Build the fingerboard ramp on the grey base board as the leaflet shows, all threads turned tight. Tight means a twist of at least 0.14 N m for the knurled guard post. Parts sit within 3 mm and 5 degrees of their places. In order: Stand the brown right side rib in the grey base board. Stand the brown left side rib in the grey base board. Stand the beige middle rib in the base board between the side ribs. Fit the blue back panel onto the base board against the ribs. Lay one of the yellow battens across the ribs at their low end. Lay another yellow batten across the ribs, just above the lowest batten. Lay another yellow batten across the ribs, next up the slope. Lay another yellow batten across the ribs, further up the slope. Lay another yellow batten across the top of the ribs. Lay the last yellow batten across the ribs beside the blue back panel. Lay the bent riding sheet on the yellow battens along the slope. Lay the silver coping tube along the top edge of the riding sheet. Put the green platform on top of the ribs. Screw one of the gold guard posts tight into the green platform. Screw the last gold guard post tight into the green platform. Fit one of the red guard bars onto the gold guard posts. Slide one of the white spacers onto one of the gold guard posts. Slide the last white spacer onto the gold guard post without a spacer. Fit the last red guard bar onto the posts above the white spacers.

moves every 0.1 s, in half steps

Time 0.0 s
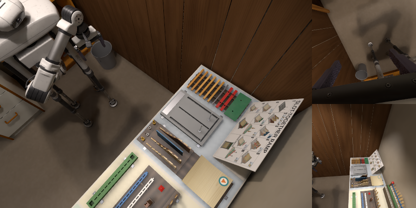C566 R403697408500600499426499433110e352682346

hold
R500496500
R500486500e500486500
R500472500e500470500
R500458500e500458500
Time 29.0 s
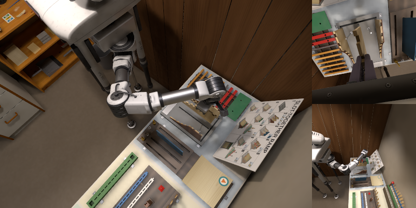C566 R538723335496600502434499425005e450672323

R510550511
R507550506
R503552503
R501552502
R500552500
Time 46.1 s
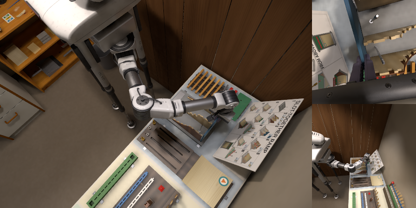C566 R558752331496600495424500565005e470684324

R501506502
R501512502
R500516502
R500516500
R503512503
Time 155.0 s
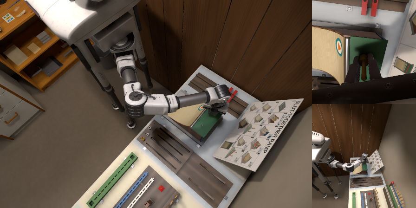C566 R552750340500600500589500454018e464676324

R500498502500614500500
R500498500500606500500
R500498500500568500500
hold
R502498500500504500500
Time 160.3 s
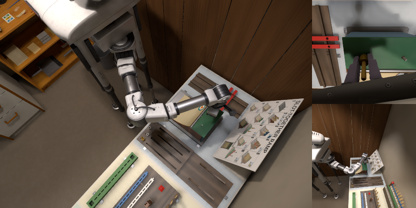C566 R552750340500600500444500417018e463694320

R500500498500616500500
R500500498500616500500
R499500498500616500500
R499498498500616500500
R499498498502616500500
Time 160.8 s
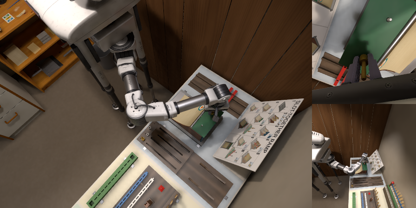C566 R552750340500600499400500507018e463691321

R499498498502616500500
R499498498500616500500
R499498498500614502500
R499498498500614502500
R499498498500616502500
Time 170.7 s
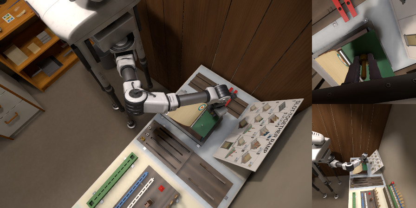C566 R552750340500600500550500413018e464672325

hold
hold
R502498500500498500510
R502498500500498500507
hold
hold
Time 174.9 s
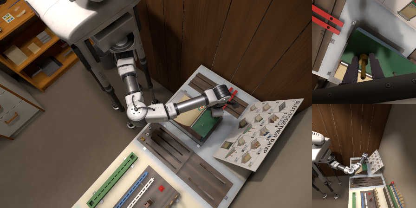C566 R552750340500600500504500400025e463695320

hold
hold
hold
hold
R500500498500508500492
R500500498500542500500e498502500
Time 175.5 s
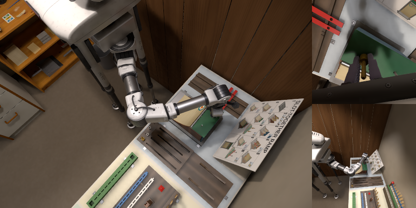C566 R552750340500600500499500400018e463695320

R500500498500580500500
R500500498500600502500
R500500498500604502500
R500500498500604500500
R500500498500606500500
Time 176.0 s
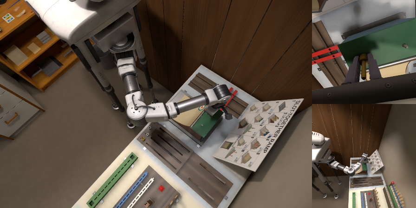C566 R552750340499600500421500438018e464693320

R500500498500606500500e498496500
R499500498500604500500
R499500498500604500500
R499500498500606502500
R499500498500606502500
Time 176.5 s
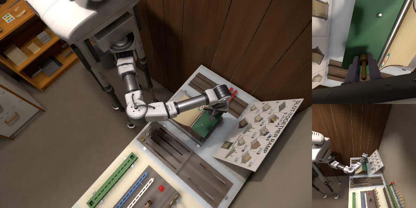C566 R552750340499600500404499528018e463691321

R498500500500606500500
R500500500500606500500
R500500500500604500500
R500500500500604500500
R500500500500604500500e501492502
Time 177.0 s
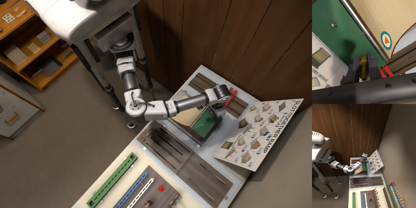C566 R552750340500600500467500594018e463688321

R502500500500604500500
R502500500500598500500
R500500498500564500500
hold
hold
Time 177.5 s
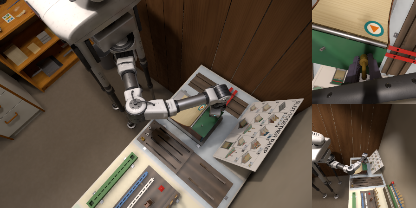C566 R552750340500600500522500598018e463686322

hold
R500500500500500500510
R500500500500500500509
hold
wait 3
R500480500
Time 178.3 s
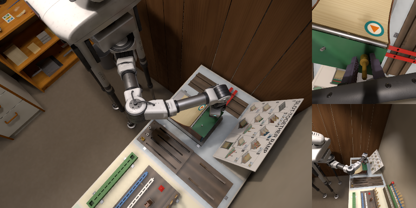C566 R552750340500600500522501598027e463686322

R500444500
R496418499500498500500
R490410498500494500500
R468436490500474500503
R433484481500446500500
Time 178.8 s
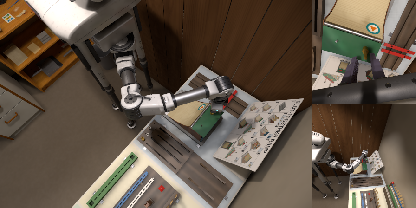C566 R549732339500600499514501599027e460678323

R406522472500426500500
R396534472500420500500
R396536472500418502500
R398534472500418502500
R398534472500418500500
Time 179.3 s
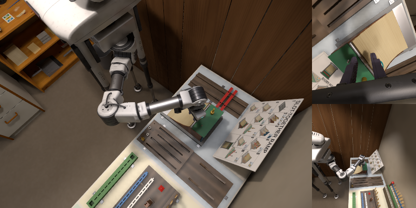C566 R523740332500600499445500584030e433686319

R396534472500418500500
R396536472500418502500
R398536472500418502500
R398534472501418502500
R396534472500418500500
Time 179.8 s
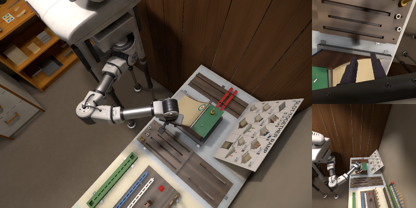C566 R496749324500600500403500524030e405696325

R396534472500418500500
R398534472500416500500
R398534472500416502500
R396534472500418502500
R403538474500424500500
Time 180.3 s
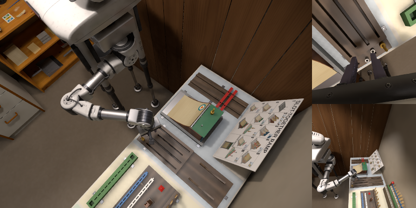C566 R468758317500600501413500451030e380703341

R419542478500434500500
R446534486500454502500
R475516494
R494504499500494500500
hold
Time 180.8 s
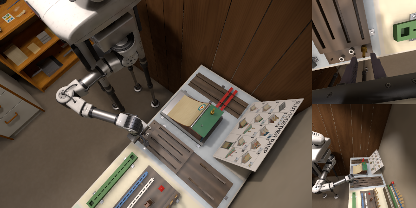C566 R456765313500600501435500424030e372706350

hold
hold
R502526499e502516499
R502552499498502501500e504530499
R502560499e504530499
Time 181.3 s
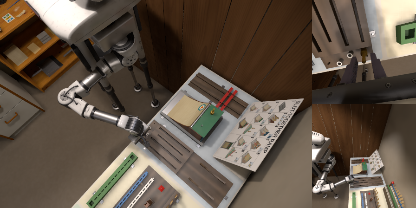C566 R456772313499600500434500425030e373710349

R502554500e506528500
R500546500
R500538500
R500524500
hold
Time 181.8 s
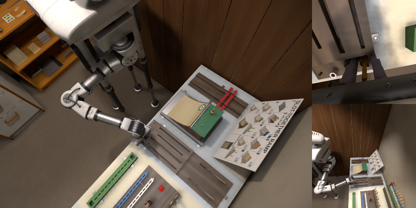C566 R456782313499600500434499425030e374715350

hold
R498498500500500500483
hold
R500500500
hold
hold
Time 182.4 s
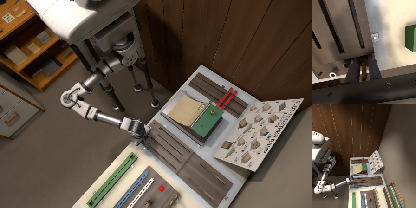C566 R456781313499600500434499425018e373715350

hold
hold
R500500500500500500493
R500500500500500500504
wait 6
R508462500500498500500
R518426502500496500500
R542414506500490500500e527462466
R566422508500484500500e543470451
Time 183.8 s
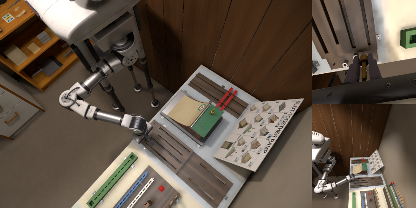C566 R462767314499600500438499421018e376709346

R588438510500480500500
R602454511502478500500
R606464512500478500500
R606468512500476500500
R606468514500476500500
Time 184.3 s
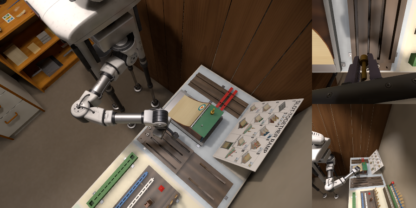C566 R489756317498600500456499410018e397702329

R606466514500476500500
R606466512500478498500
R606466512500478498500e607490467
R606466512500476500500e610486474
R606466512498476500500
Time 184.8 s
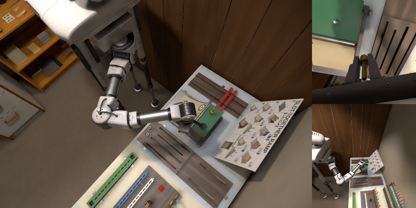C566 R518747321498600500476499403018e425698319

R606468512499476498500
R600472513500478498500
R576494509500484500500
R548518506498490500500
R522520501
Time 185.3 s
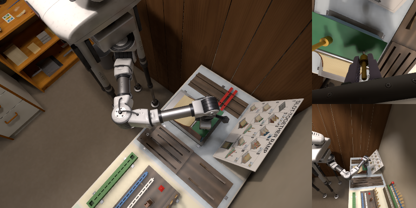C566 R538745323499600499491499400018e447695318

R506508500500498498500
hold
R500500500500500500500
hold
R498506500
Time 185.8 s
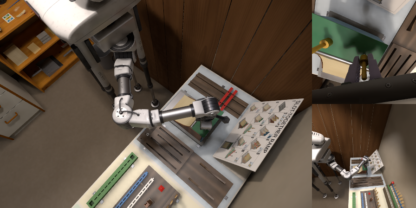C566 R538746323499600499491499400018e448696318

R498510501
R498514501
R500514500
hold
hold
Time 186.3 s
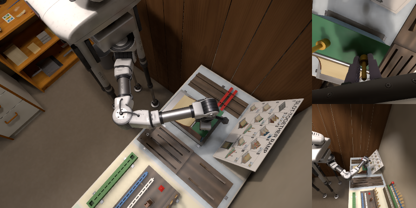C566 R538749323499600499491499400018e448697318

R500500500
hold
hold
R500506500
R500510500
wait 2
R500504500502546500500
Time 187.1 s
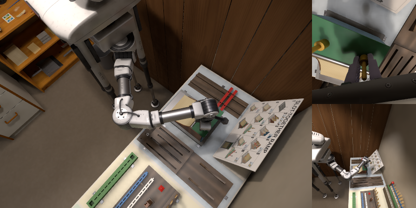C566 R538749323499600499491499400018e448697318

R500504500500592500500
R500504500500612500500
R500504500500614500500e498504500
R500504500500614500500
R500504502500614500500
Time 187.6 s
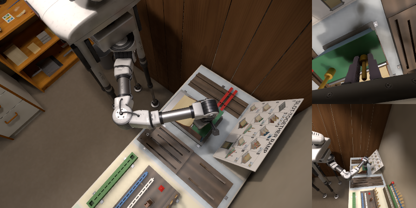C566 R538749323499600499415499448018e448697318

R500504502500614500500
R500504502500616500500
R500504502500616500500
R500504502500614500500
R500504502500614500500
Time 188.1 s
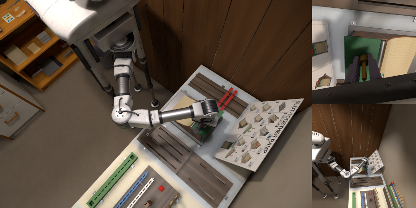C566 R538749323499600500412499547018e447695318

R500504502500614500500
R500504502500616500500
R500504502500616500500e500500500
R500504502500614500500
R500504502500614500500
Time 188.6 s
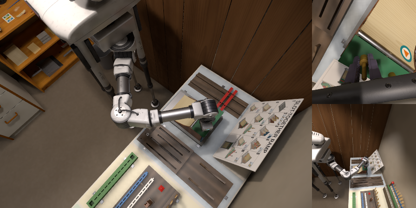C566 R537750323499600500496500600018e447693318

R501504502500616502500
R501504502500616502500
R501504502500614500500
R501504502500614500500
R501504502500614500500
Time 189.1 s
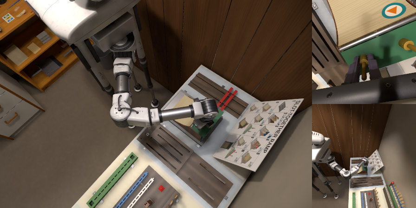C566 R537750323499600500584501554018e447689318

R501504502500614500500
R501502502500616500500e504494501
R501502502500616500500
R501502502500614500500
R502502500500614500500
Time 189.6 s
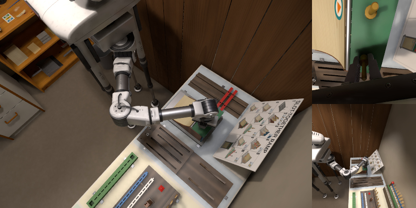C566 R538750323499600499589500454018e447686319

R502502500500614500500
R502502500500606500500
R501502502500568500500
hold
hold
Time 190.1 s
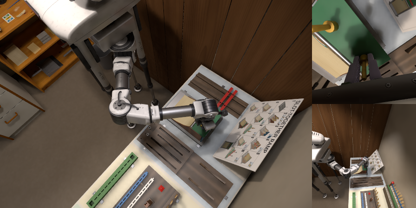C566 R538750323499600499537500407018e447683320

hold
R500502502500500500510
R500502502500500500508
hold
hold
R500502500
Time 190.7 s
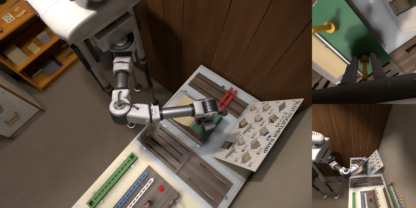C566 R538750324499600499536500407028e447683320

hold
R500500500500474500500
R500500500500430500500
R500500500500398500500
R500500498500388500500
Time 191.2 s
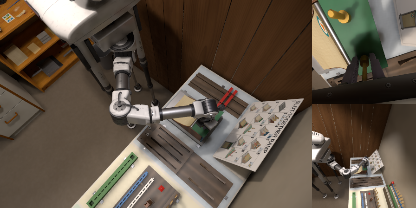C566 R538750324499600499572500431026e447684319

R500500498500386500500e501522496
R500500500500386500500
R500500500500386500500
R500500500500386500500
R500500500500386500500
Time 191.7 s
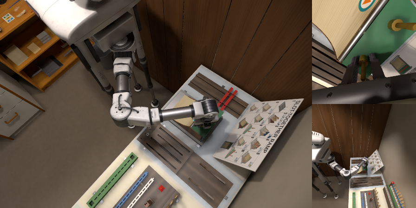C566 R538750323499600500596501528026e447689318

R500500500500386500500
R500500500500386500500
R500500500500386500500
R500500500500388500500e500518498
R500500500500388500500
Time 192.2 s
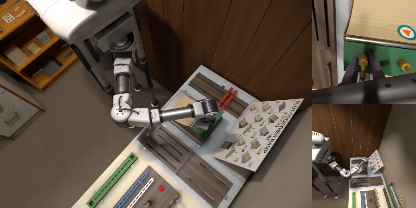C566 R538750323499600499525501597026e447692318

R500500500500386500500
R498500500500386500500
R498500500500386500500
R500500500502386500500
R500500500502386500500
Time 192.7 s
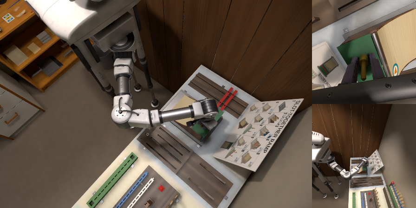C566 R538750323499600500429500570026e447694318

R500500500500386500500
R500500500500386500500
R500500500500386500500
R500502500500386500500
R500502500500386500500
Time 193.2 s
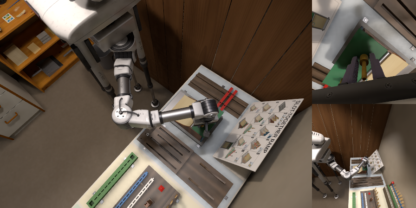C566 R538750323499600499403499474026e447696318

R500500500500386500500e498512500
R500500500500386500500
R500500500502386500500
R500498500500386500500
R500500500500412500487
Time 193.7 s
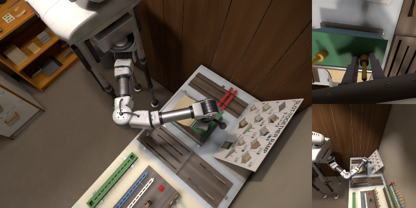C566 R538750323499600500474499403026e447698318

R500500500500456500500
hold
R500500500
hold
hold
R500500500500526500494
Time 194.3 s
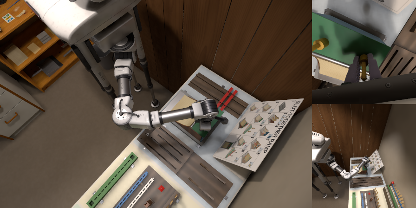C566 R538750323499600500493499400018e447698318

R500500500500570500500
R500500500500602500500
R500500500500612500500e498502500
R500500500500614500500
R500500502500614500500
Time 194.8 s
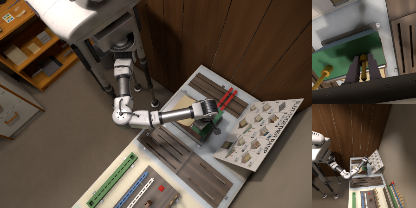C566 R538750323499600500421499439018e447698318

R500500502500614500500
R500500500500614500500
R500500500500614500500
R500500500500614500500
R500500502500614500500
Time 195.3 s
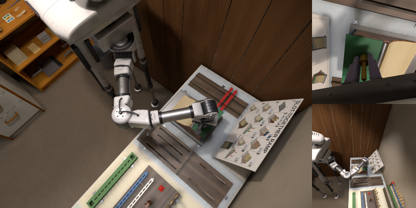C566 R538750323499600500407500538018e447695318

R500500502500614500500
R500500502500614502500e502496500
R500500502500614502500
R500500502500614500500
R500500502500614500500
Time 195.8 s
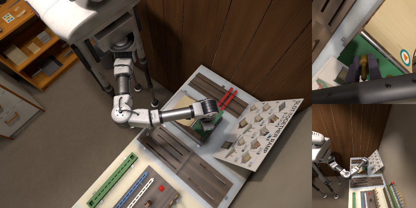C566 R538750323499600499486501599018e447693318

R500498502500614500500
R500498502500614500500
R500498502500614500500
R500498502500614500500e502496500
R500498502500614500500
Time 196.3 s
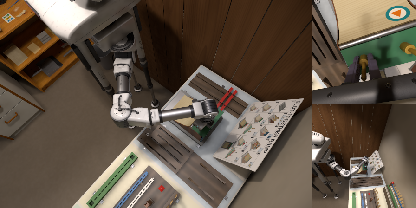C566 R538750323499600500579501562018e447691318

R500498502500614500500
R500498502500616500500
R501498502500616500500
R501498502500614500500
R501498502500614500500
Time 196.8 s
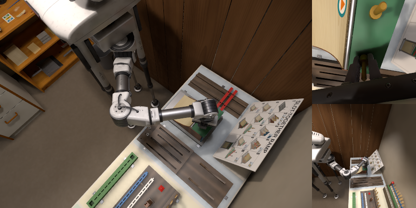C566 R538750323499600500593500462018e447687319

R501498502500614500500
R501498502500614500500
R501498502500588500500e503488503
R501498502500544500500
hold
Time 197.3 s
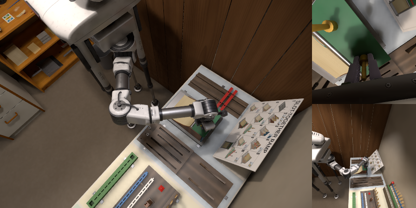C566 R537750323499600500536500407018e447683319

hold
R501498502500500500510
R501498502500500500507
hold
hold
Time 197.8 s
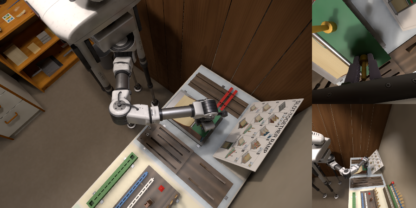C566 R537750323499600499534500406018e447683319

hold
hold
R499500498500490500500
R499500498500452500500
R500500500500412500500
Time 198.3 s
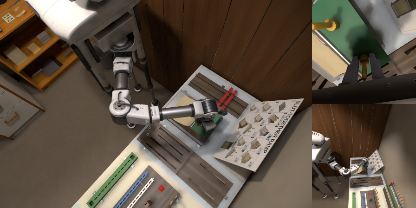C566 R538750323499600500548500412025e447684319

R500500500500392500500
R500500500500386500500
R500500500500386500500
R500500500500386500500e501522496
R500500500500386500500
